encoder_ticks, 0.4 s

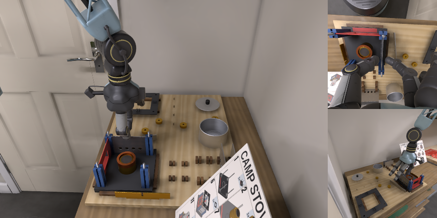R joints 3 32 17 126 -15 24 -56, 566 119 136, 0 5 -100, 13 99 5, 16, tips 0 -21 176, 30 124 157, 0 18 178, -30 122 159. Torso joints 588. Base. Camera 646 -483 634, 5 81 -58, 100 -7 -2
2079,2407,2242,3477,1873,2324,1406,16,0,-21,176,30,124,157,0,18,178,-30,122,159,588,0,0,2048

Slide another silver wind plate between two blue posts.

2092,2389,2242,3452,1906,2353,1434,11,0,-18,176,30,125,157,0,16,178,-30,124,157,588,0,0,2048
